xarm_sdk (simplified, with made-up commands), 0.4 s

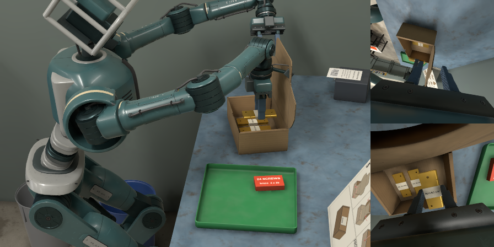R 527 -53 110, 0 -1 -100, 0 -100 1, 40. L 604 187 194, -2 -71 -70, 100 -1 -2, 44. Base. Camera 204 -1674 1040, 5 86 -51, 100 -8 -4
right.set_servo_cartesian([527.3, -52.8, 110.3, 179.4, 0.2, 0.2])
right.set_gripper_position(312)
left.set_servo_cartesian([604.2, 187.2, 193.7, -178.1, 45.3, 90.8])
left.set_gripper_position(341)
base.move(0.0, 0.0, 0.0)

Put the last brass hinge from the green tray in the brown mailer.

right.set_servo_cartesian([528.2, -53.3, 98.4, 179.4, 0.2, 0.2])
right.set_gripper_position(236)
base.move(0.0, 0.1, 0.0)
